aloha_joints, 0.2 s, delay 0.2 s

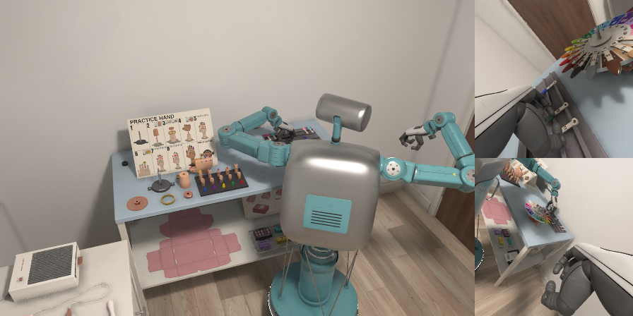R joints -17 84 67 121 119 -86 -23, 401 -350 165, 0 0 -100, 55 84 0, 8, tips 18 31 106, 18 64 108, 7 43 74. L joints 92 68 -71 111 94 -60 -12, 540 254 30, 0 0 -100, -60 80 0, 8, tips 18 -31 106, 18 -63 108, 7 -44 74. Torso joints 130. Base. Camera -1285 44 1221, 79 21 -58, 25 -97 -2
[1.612, 1.192, -1.239, 1.945, 1.639, -1.049, -0.216, 0.08, 0.018, -0.031, 0.106, 0.018, -0.063, 0.108, 0.007, -0.044, 0.074, -0.294, 1.473, 1.174, 2.120, 2.084, -1.498, -0.396, 0.08, 0.018, 0.031, 0.106, 0.018, 0.064, 0.108, 0.007, 0.043, 0.074, 0.130, 0.000, 0.000, 0.000]

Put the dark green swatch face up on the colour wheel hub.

[1.615, 1.169, -1.241, 1.945, 1.618, -1.051, -0.202, 0.08, 0.018, -0.030, 0.107, 0.018, -0.063, 0.108, 0.007, -0.044, 0.074, -0.294, 1.474, 1.173, 2.118, 2.084, -1.498, -0.397, 0.08, 0.018, 0.031, 0.106, 0.018, 0.064, 0.108, 0.007, 0.043, 0.074, 0.130, 0.000, 0.000, 0.000]
